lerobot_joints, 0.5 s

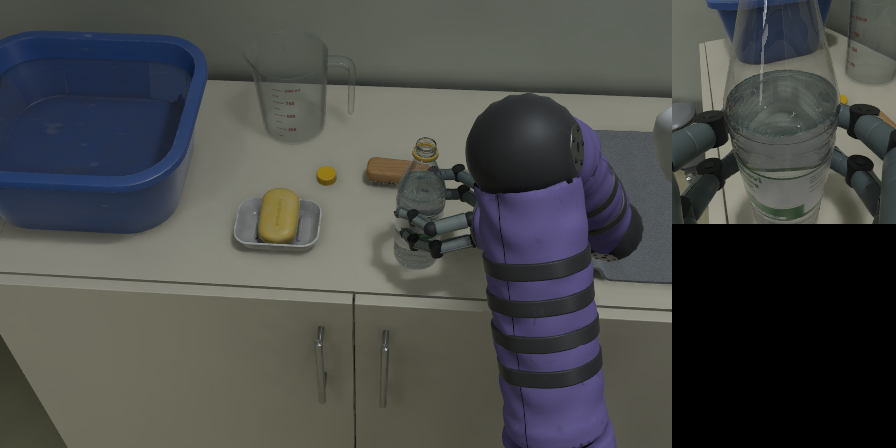R joints 61 31 -47 133 98 93 -61, 221 -423 113, 91 -32 -27, -34 -94 -4, 48, tips 18 -33 145, 18 31 146, -18 35 146, -18 -34 146. Torso joints 393. Camera 244 333 977, 7 -64 -77, -100 -8 -2
{"j1.pos": 61.4, "j2.pos": 31.4, "j3.pos": -46.8, "j4.pos": 132.9, "j5.pos": 97.8, "j6.pos": 93.5, "j7.pos": -61.2, "grip.pos": 38, "thumb_x.pos": 18.4, "thumb_y.pos": -32.7, "thumb_z.pos": 145.5, "index_x.pos": 18.4, "index_y.pos": 31.3, "index_z.pos": 145.8, "middle_x.pos": -18.4, "middle_y.pos": 34.7, "middle_z.pos": 146.0, "ring_x.pos": -18.4, "ring_y.pos": -34.4, "ring_z.pos": 145.7, "t1.pos": 393.3}

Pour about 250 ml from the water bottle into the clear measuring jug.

{"j1.pos": 52.7, "j2.pos": 25.7, "j3.pos": -47.9, "j4.pos": 124.2, "j5.pos": 95.4, "j6.pos": 83.0, "j7.pos": -29.7, "grip.pos": 26, "thumb_x.pos": 18.4, "thumb_y.pos": -11.8, "thumb_z.pos": 139.5, "index_x.pos": 18.4, "index_y.pos": 0.2, "index_z.pos": 135.3, "middle_x.pos": -18.4, "middle_y.pos": 6.0, "middle_z.pos": 137.7, "ring_x.pos": -18.4, "ring_y.pos": -6.4, "ring_z.pos": 137.7, "t1.pos": 394.1}
